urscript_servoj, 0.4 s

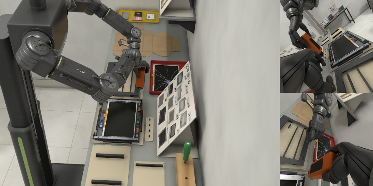R joints 53 -3 -83 76 41 -52 19, 443 207 197, 1 2 -100, 47 88 2, 35, tips 1 20 103, 18 66 107, 5 69 106, -11 73 102, -23 68 92. L joints 33 63 -68 68 140 -59 -112, 407 342 121, 1 -26 -97, -18 95 -26, 17, tips 14 -19 90, 14 -61 92, 6 -36 63, -8 -34 55, -18 -33 50. Torso joints 925. Base. Camera 497 -1325 1340, -2 77 -64, 100 5 2
servoj([0.9262, -0.0480, -1.4507, 1.3185, 0.7157, -0.8999, 0.3260]) # right
rq_move(143) # right
set_thumb([0.001, 0.020, 0.103]) # right
set_index([0.018, 0.066, 0.107]) # right
set_middle([0.005, 0.069, 0.106]) # right
set_ring([-0.011, 0.073, 0.102]) # right
set_little([-0.023, 0.068, 0.092]) # right
servoj([0.5716, 1.0959, -1.1867, 1.1918, 2.4507, -1.0366, -1.9560]) # left
rq_move(200) # left
set_thumb([0.014, -0.019, 0.090]) # left
set_index([0.014, -0.061, 0.092]) # left
set_middle([0.006, -0.036, 0.063]) # left
set_ring([-0.008, -0.034, 0.055]) # left
set_little([-0.018, -0.033, 0.050]) # left
set_torso([0.925])
set_base([0.000, 0.000, 0.0000])

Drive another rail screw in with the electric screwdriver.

servoj([1.0226, -0.0486, -1.5267, 1.2385, 1.0489, -0.8076, -0.0301]) # right
rq_move(187) # right
set_thumb([0.025, 0.055, 0.087]) # right
set_index([0.018, 0.063, 0.106]) # right
set_middle([0.003, 0.049, 0.101]) # right
set_ring([-0.011, 0.065, 0.101]) # right
servoj([0.5701, 1.0983, -1.1861, 1.1943, 2.4520, -1.0360, -1.9571]) # left
rq_move(199) # left
set_index([0.014, -0.061, 0.091]) # left
set_base([0.000, 0.000, 0.0001])
